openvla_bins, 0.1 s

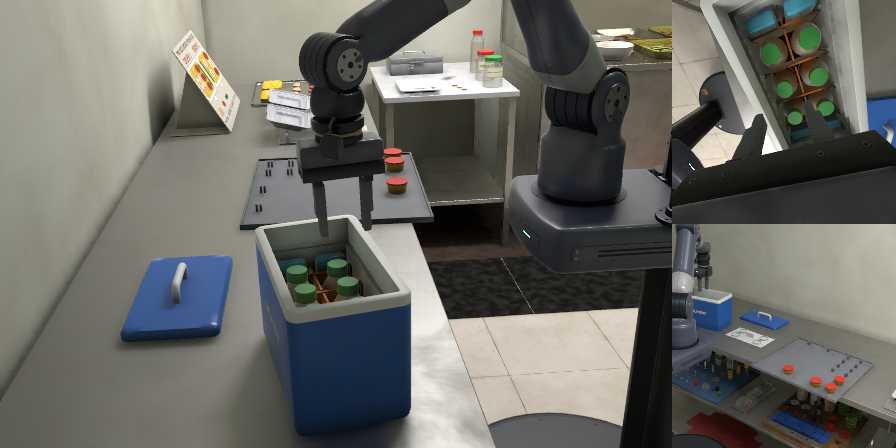R 12 -1 1020, 7 92 38, -98 14 -15, 50. Base. Camera 629, -4 -92 -39

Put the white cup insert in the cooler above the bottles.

125 122 145 130 130 129 115 128 128 128
